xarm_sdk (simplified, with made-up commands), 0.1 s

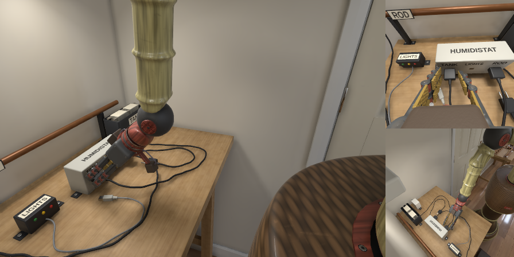R 487 -470 67, 65 -26 -72, -38 -92 -1, 47. Camera 244 62 470, -4 -89 -45, -100 5 -2
arm.set_servo_cartesian([486.7, -469.9, 66.6, -179.3, -44.3, -23.1])
arm.set_gripper_position(300)

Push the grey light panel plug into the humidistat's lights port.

arm.set_servo_cartesian([477.1, -465.0, 76.8, -179.3, -44.3, -22.6])
